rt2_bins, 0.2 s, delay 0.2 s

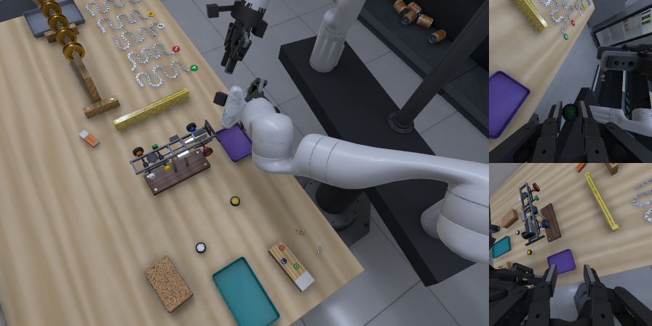R 483 -217 199, 48 28 -83, -15 -90 -40, 40. L 466 -119 156, -25 -76 -59, -48 -43 76, 25. Camera 744 364 828, -25 -41 -88, -91 40 7

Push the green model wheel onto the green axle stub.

0 119 133 127 124 122 145 135 128 128 128 128 128 128 255
